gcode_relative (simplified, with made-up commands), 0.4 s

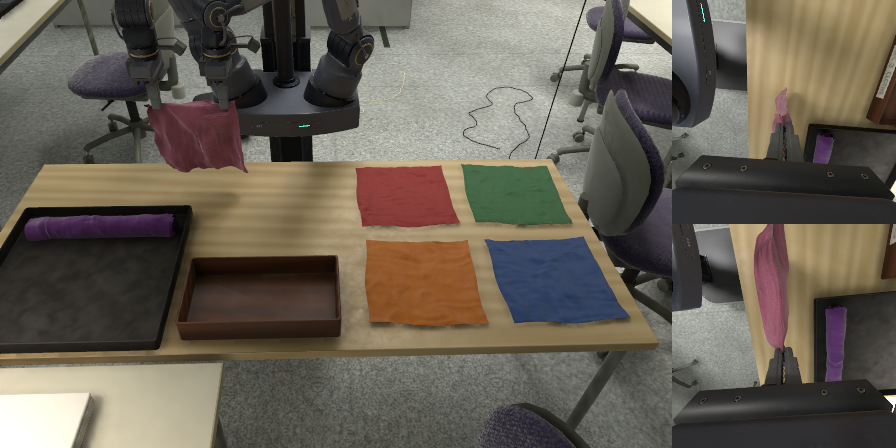R 386 -302 274, 0 0 -100, 100 -1 0, 2. L 386 -135 273, 0 -1 -100, 100 -1 0, 2. Base. Camera 1567 88 927, -74 4 -67, 4 100 1

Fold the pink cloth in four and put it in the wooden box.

T1 G91 G1 X36.8 Y56.6 Z3.2 A0.3 B-0.9 C-0.1 S1.2
T2 G91 G1 X36.2 Y57.1 Z3.8 A0.2 B-1.0 C0.0 S2.4
